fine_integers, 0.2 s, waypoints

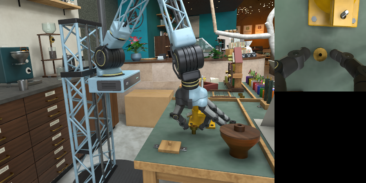R 534 -328 38, 6 30 -95, 100 -6 5, 38, tips 0 -32 175, 30 121 160, 0 29 178, -30 125 157. Camera 544 -1109 349, -28 94 -21, 96 27 -6
53406,-32766,3785,-21273,-20276,-3787,3776,0,-3170,17534,3034,12130,16004,0,2936,17754,-3034,12479,15696

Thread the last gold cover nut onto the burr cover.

53400,-32778,3794,-21350,-20200,-3799,2880,0,-2569,17589,3034,12486,15649,0,2336,17804,-3034,12423,15724
